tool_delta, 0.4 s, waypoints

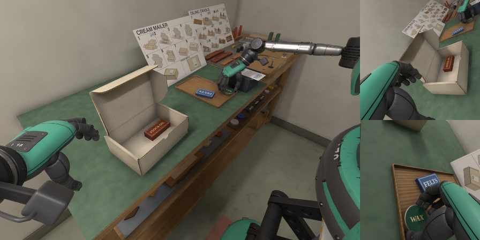R 232 450 746, 1 100 0, -99 1 -16, 49, tips 15 11 124, 21 75 125, 4 75 125, -12 69 121, -27 71 109. L -186 276 208, 2 94 34, -6 34 -94, 80, tips 15 1 124, 21 -94 125, 4 -94 125, -12 -95 122, -27 -95 107. Base. Camera 477, -1 65 76, 100 1 0

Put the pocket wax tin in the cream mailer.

R500503500499501500502t500499500i500502500m500501500r500501500l500501500 L500499501500500500499t500500500i500500500m500500500r500500500l500499500 B500500500
